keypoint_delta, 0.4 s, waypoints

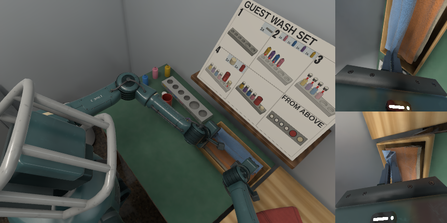R 356 855 340, 55 72 43, -57 70 -44, 6. L 236 848 494, 55 72 42, -57 70 -43, 4. Base. Camera 939, 3 81 59, 100 -4 0

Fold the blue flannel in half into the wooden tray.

R498503499487519489485515487 L497506498488510491485519489 B500500500
